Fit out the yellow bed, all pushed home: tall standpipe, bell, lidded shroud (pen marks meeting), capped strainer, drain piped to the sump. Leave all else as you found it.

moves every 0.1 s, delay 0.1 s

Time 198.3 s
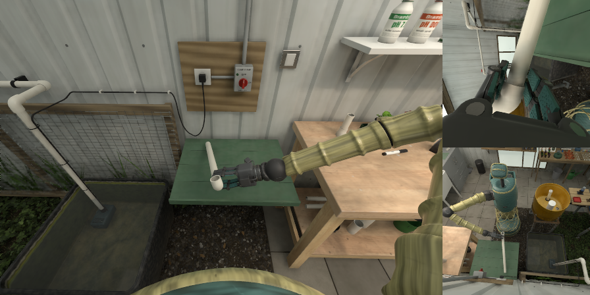C541 R495645359405531503529592472041e640549331 E491541

R470499454491483512500e460501532
R470501453490484510500e462508530
R472503452489485507500
R474506451487485504500
R474509452488487501500
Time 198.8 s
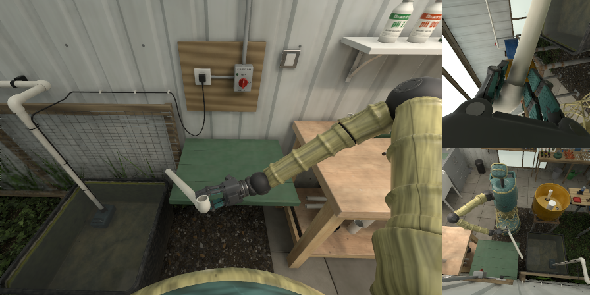C541 R480646334405511471522589461041e620552347 E491541

R476512452488489499500
R480517454488491495500
R483523455488492490500e455508520
R487529459490494486500
R490533464491496483500
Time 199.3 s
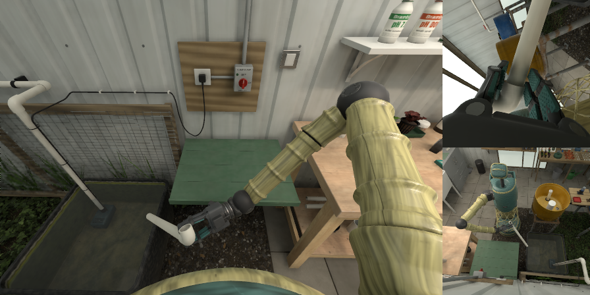C541 R468656308413511452539575446041e596559359 E491541

R493537467491496481500
R494539468492496482500
R491540468493495484500e448515511
R489540467493494487500e444520510
R486539467494493490500e446528507
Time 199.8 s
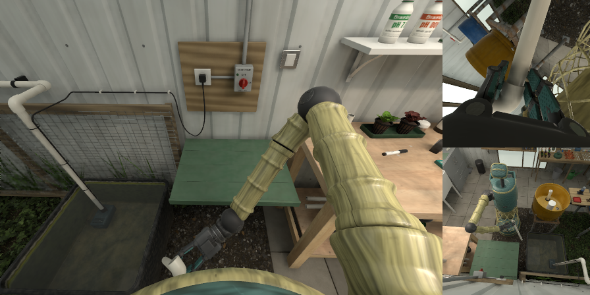C541 R464677290424529442564548440041e572565366 E491541

R485538467495493493500
R483537467497492496500
R482537467497492497500e447536497
R480537466498492498500e446535494
R479536467499492500500e450536491
